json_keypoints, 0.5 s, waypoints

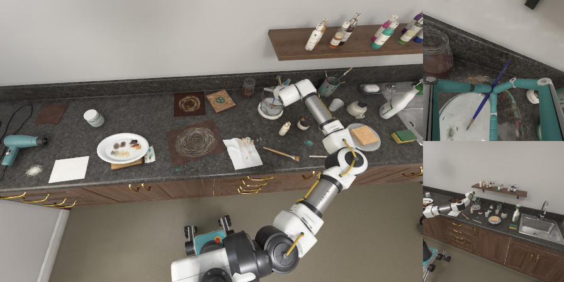R 805 -588 1009, 71 -33 -62, -43 -90 0, 3, tips 0 -11 166, 5 3 167, -5 3 167. Base. Camera 135 -26 1776, 47 -10 -88, -23 -97 -1
{"arm": {"points": [719.5, -548.0, 1083.7, 809.4, -577.7, 1009.2, 799.6, -598.5, 1009.1], "thumb": [0.0, -11.3, 166.4], "index": [5.4, 2.9, 167.1], "middle": [-5.4, 3.3, 167.0]}, "base": [0.0, 0.0, 0.000]}

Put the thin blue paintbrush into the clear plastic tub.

{"arm": {"points": [719.4, -547.1, 1084.9, 808.7, -578.1, 1010.4, 800.1, -596.2, 1010.3], "thumb": [0.0, -7.8, 165.0], "index": [1.4, 0.5, 164.5], "middle": [-1.6, 0.6, 164.5]}, "base": [-0.1, 0.1, 0.000]}
